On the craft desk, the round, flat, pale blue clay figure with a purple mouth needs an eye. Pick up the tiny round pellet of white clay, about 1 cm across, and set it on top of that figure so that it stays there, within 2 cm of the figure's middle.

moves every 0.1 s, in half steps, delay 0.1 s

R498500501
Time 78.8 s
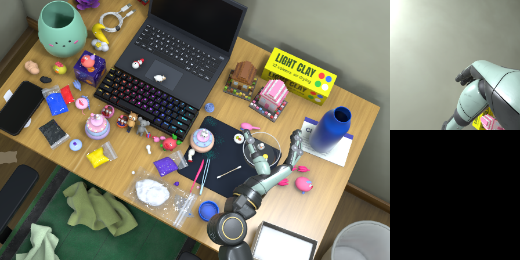C567 R564779369495487599599512506096t515488623i521606624m504606625r487607622e546792295

R498500501m500498500
Ri498500500m500481499r500489501
Ri496500500m500456485r500458494
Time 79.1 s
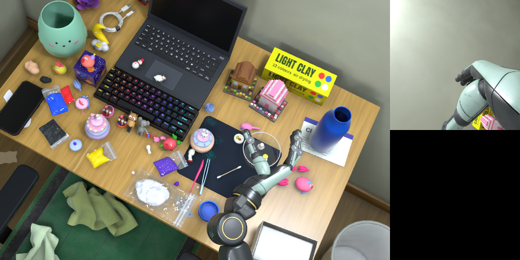C567 R564779369495487599599512506096t515488623i521606624m504601625r487604622e546792295

Ri495500500m502444462r502436467
Rm502458456r503448447
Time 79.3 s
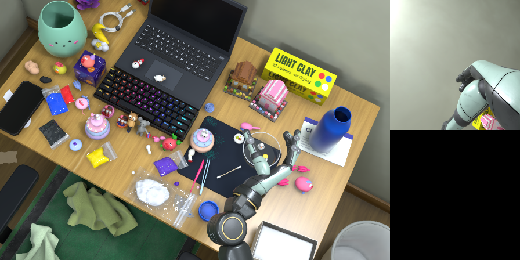C567 R564779369495487599599512506081t515488623i517606624m504562610r488564614e546792295

Ri498500500m502482468r502477457
Rm501496486r501496478
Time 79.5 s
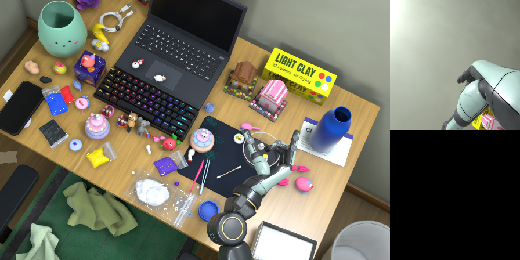C567 R564779369495487599599512506071t515488623i516604624m506544582r490540575e546792295

Rm500499494r500499493
Ri499500500m500500496r500500495
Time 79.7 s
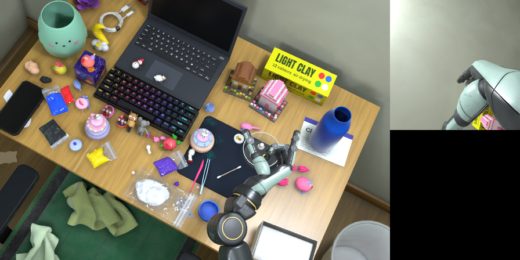C567 R564779369495487599599512506072t515488623i516605624m506544578r490540571e546792295

R492502502495500497500t500503501i500496501m500500497r500501496
R482506503490498492500t500507501i500493501
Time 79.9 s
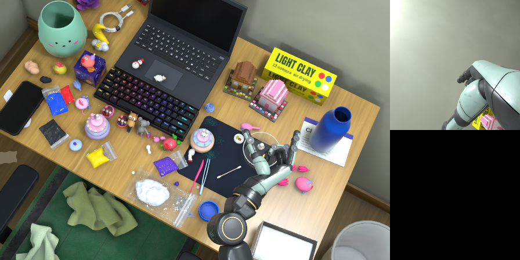C567 R564779369495488599599512506071t515488623i515604624m506544575r490540567e546792295

R466512503479496485500t500510501i500490501
R452520505472492479500t500511500i500490500
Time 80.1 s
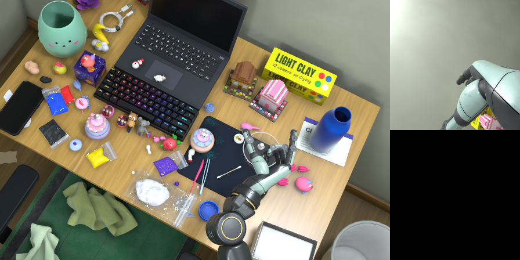C567 R563780369495490599599511506064t515493624i515599625m506544575r490540566e546792295

R439524506464490474500t500511500i500490500
R434528507460490474500t500511500i500490500
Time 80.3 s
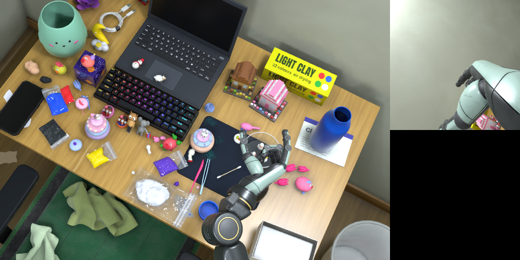C567 R558782370492501600600504508051t515501624i515591625m506544575r490540566e543791295

R431528506459490472500t500511500i500490500
R431528506459490472500t500511500i500489500
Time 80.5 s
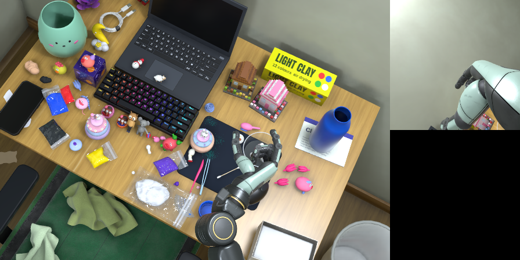C567 R553785370490512599599498510041t515508624i515585625m506544575r490540566e540790295

R432526508459488472500t500511500i500489500
R432526508457488472500t500510500i500489500
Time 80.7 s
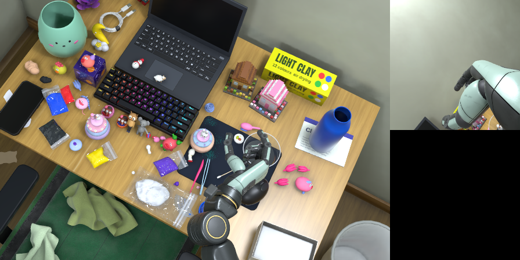C567 R548787371489523597599492513031t515514624i515578625m506544575r490540566e536788295

R432528510457488472500t500509500i500489500
R432528510457488472500t500509500i500489500
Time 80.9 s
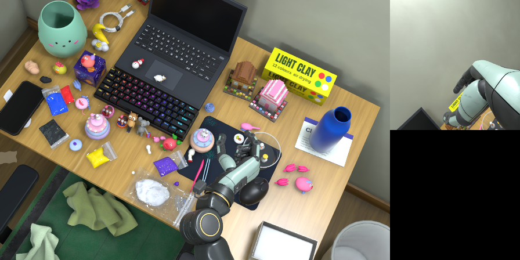C567 R543790371488534593598486517022t515520624i515571625m506544575r490540566e533787297

R432528510457488472500t500509500i500496500
R432526510457488472500t500503500i500496500
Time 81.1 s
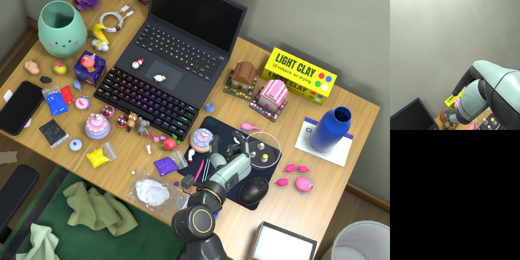C567 R538793372488545588596481522014t515525624i515566625m506544575r490540566e529785298

R432526510457488472500t500503500
R432526510459488472500t500502499i500497499
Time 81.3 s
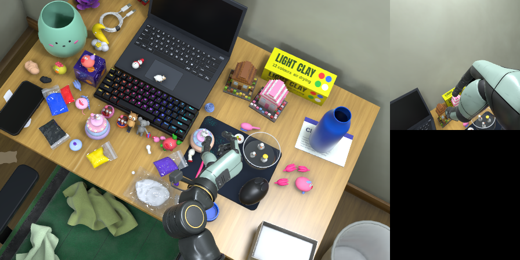C567 R533795372490555583593477527013t515527624i516565625m506544575r490540566e525784300

R432528510459488472500t501513497i502488497m500500497r500500498
R432528510457488472500t500502500i500499500m500500499r500499500
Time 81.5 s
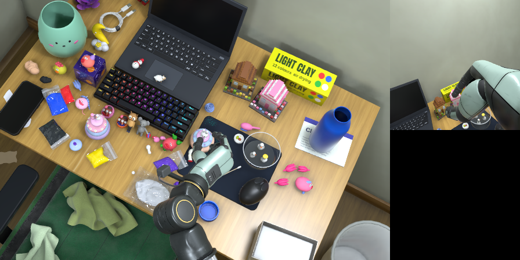C567 R528797373492564576591473532007t515531623i516561624m506544574r490540566e521782303

R433528512457488472500t500504499i500497499r500500499
R433528512457488472500t501510497i501491497m500500498r500501498
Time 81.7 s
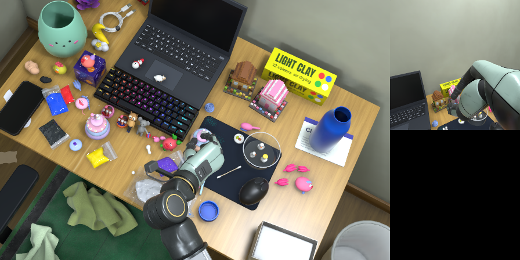C567 R523800373495573568588471538004t515533623i516560624m506544573r490540565e516781306

R433528512457486472500t500497501i499503501m500500501r500500501
R433528512458486474500
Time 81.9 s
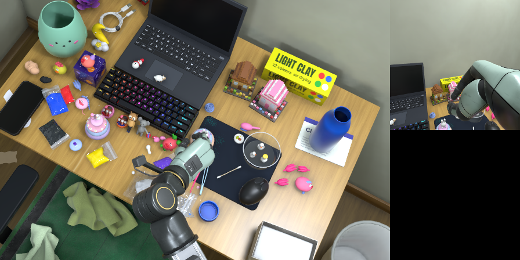C567 R518802374498580560584469544000t516539622i517554623m506544572r490541564e511780309

R433530512458488474500i498509503
R433530512458488474500
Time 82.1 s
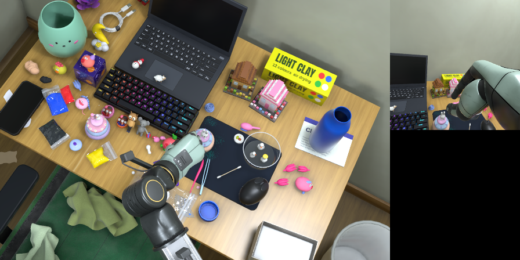C567 R513805374502586551580468551007t515531624i515562625m506544574r490540566e506779313

R431530512457488472500
R433530512457488472500
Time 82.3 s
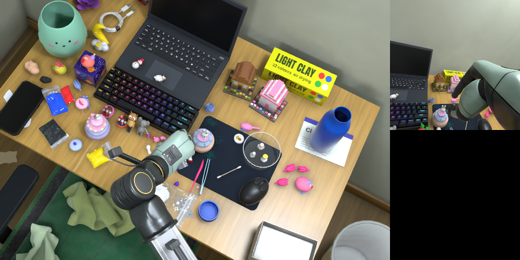C567 R508808375507591541576469556008t515530624i515563626m506544574r490540566e500778316

R433530512457488472500
R433530512458488474500
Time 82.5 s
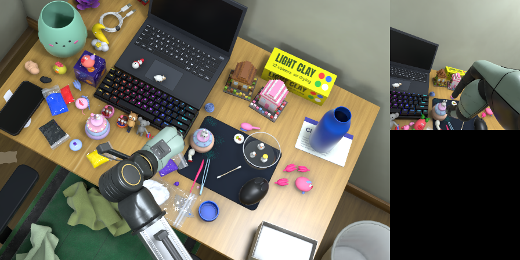C567 R504810375513594531572470562009t515530624i515563626m506544574r490540566e494778321

R433530514458488474500
R433532514458488474500
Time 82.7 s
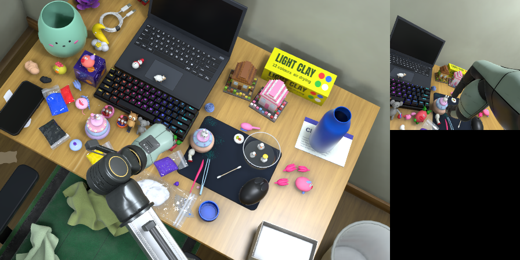C567 R499812376519596521568472567009t515530624i515563626m506544574r490540566e488778325

R431532512458486474500
R431534512458486474500
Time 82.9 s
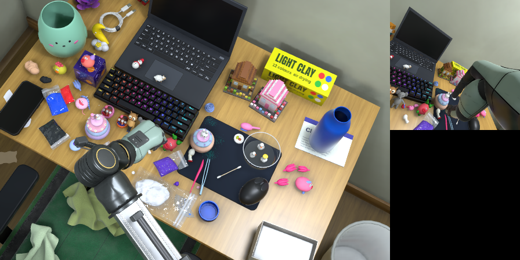C567 R495814376523596514565474571009t515530624i515563626m506544574r490540566e485778327

R433532512458488474500
R433534512458488474500
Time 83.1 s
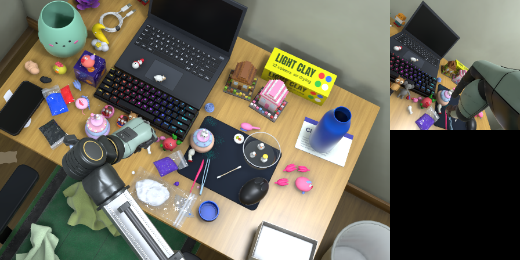C567 R489818377531595502560479577009t515530624i515563626m506544574r490540566e475780334

R433536512457488472500
R433536512457488472500
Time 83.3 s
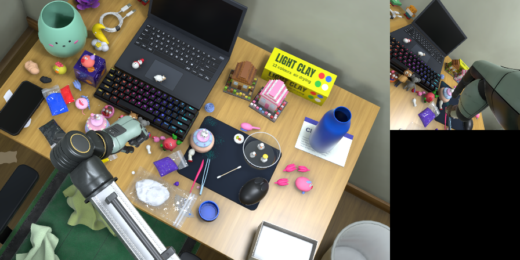C567 R485820377538592493556483581009t515530624i515563626m506544574r490540566e469781338

R435536511457488472500
R435538511458488474500
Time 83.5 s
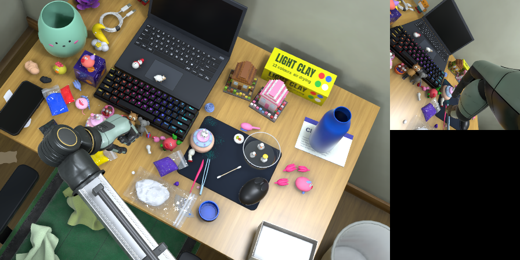C567 R481822378543589486553487584009t515530624i515563626m506544574r490540566e465783340

R446538506461490477500
R461542502468492482500
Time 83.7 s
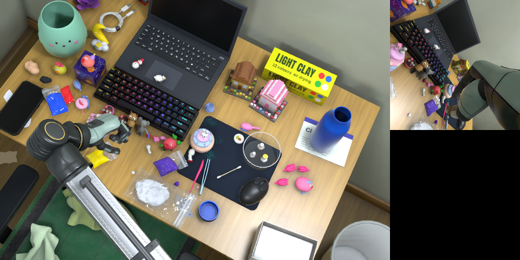C567 R475826378552582476549494587009t515530624i515563626m506544574r490540566e455787347

R485542498478494487500
R502540493
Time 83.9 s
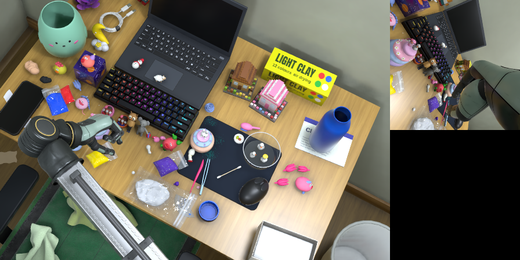C567 R473829378555578471548499588009t515530624i515563626m506544574r490540566e452790349

R511532493
R511518493
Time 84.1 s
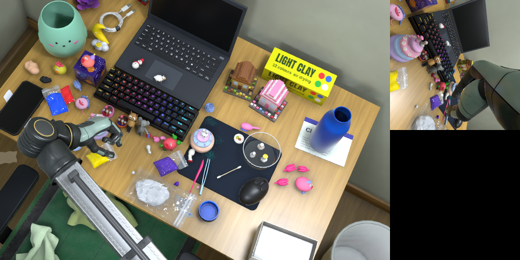C567 R474832377557577470547500588009t515530624i515563626m506544574r490540566e452793349

hold
hold
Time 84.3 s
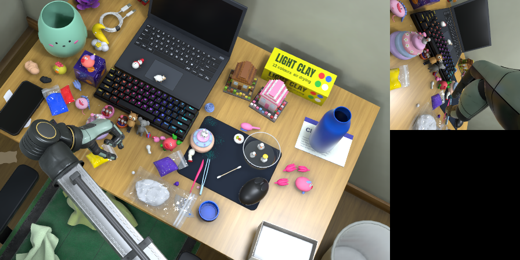C567 R475833377557577470547500588009t515530624i515563626m506544574r490540566e453794348

R500500500
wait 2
R502508499
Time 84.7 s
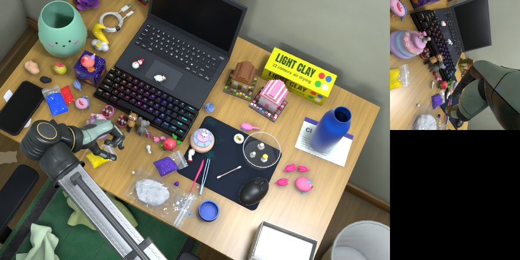C567 R475833377557577470547500588009t515530624i515563626m506544574r490540566e453794348

R508524498
R514546496
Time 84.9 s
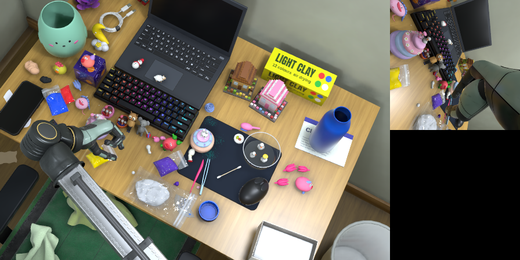C567 R475834377557577470547500588009t515530624i515563626m506544574r490540566e453795348

R518566497
R522580496
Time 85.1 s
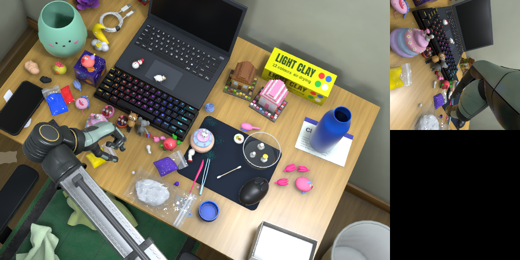C567 R476838377557577470547500588009t515530624i515563626m506544574r490540566e454799348

R524586496
R523580494
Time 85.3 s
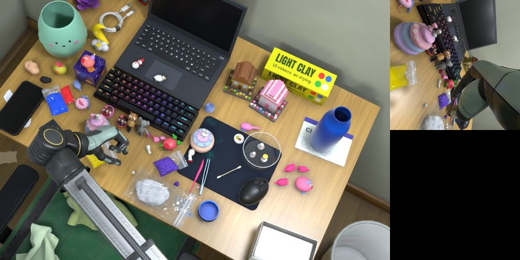C567 R478845376557577470547500588009t515530624i515563626m506544574r490540566e456804347

R521566492
R514548492
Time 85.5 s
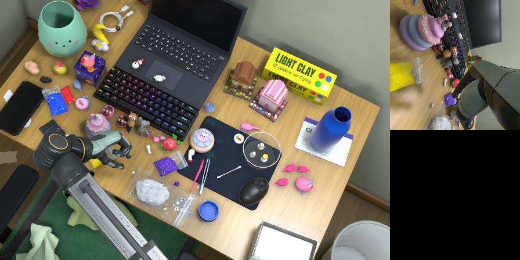C567 R480849376557577470547500588009t515530624i515563626m506544574r490540566e457807347

hold
hold
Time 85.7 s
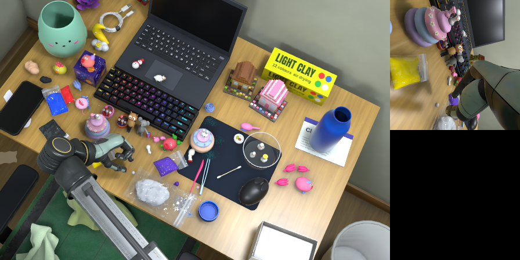C567 R481853375557577470547500588009t515530624i515563626m506544574r490540566e458811346

hold
R500500500
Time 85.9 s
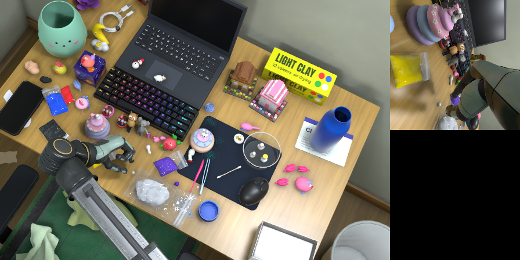C567 R481854375557577470547500588009t515530624i515563626m506544574r490540566e459812346

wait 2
R504508499
R509522495
R515534494
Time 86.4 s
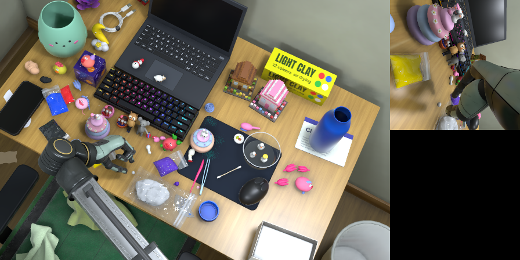C567 R481854375557577470547500588009t515530624i515563626m506544574r490540566e459813346

R517538493
R517536493
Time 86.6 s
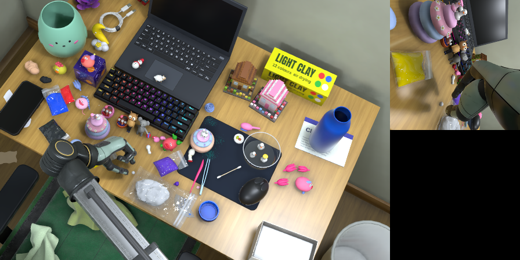C567 R482857375557577470547500588009t515530624i515563626m506544574r490540566e460816345

R513530494
R509522495
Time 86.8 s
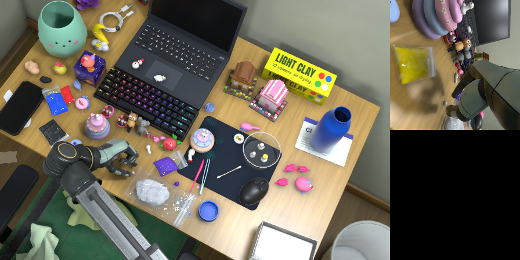C567 R484860374557577470547500588009t515530624i515563626m506544574r490540566e461818345

R505514497
hold
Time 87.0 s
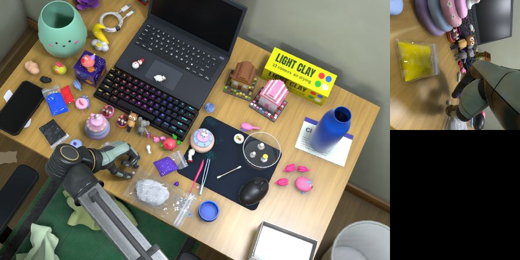C567 R484862374557577470547500588009t515530624i515563626m506544574r490540566e462820345

R502502499
hold
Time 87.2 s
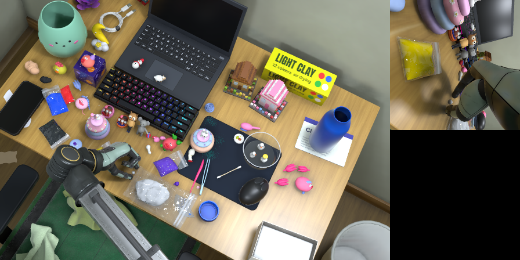C567 R484862374557577470547500588008t515530624i515563626m506544574r490540566e462820344

hold
Rt500502500i501497500
R502500499t500505500i501494500
hold
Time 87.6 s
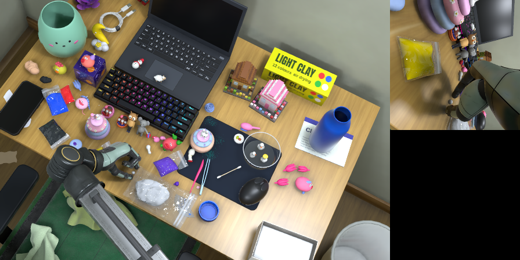C567 R485862374557577470547500588007t515531624i515562626m506544574r490540566e462820344

Rt500505500i501494499
Rt500501500
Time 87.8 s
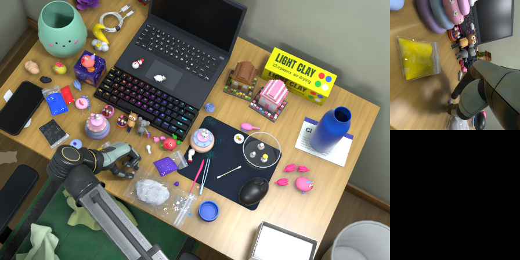C567 R485862374557577470547500588002t515534624i516559626m506544574r490540566e462820344

Rt500501500m500500499r500501499
Ri500497500
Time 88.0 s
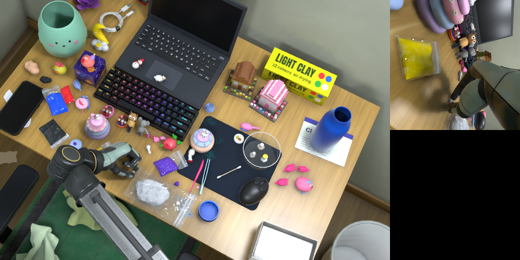C567 R485862374557577470547500588000t515535624i516558626m506544574r490540566e462820344

Rr500500498
Rm500500499r500500499
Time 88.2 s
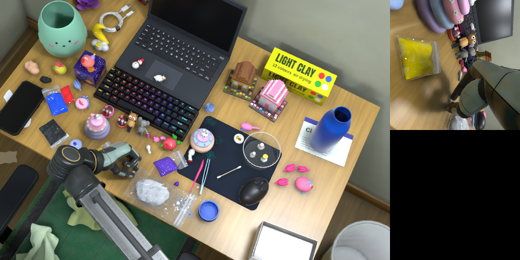C567 R485862374557577470547500588000t515535624i516557626m506544573r490541565e462820344

Rt500502499i501497499
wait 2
Rt500501500i500497499
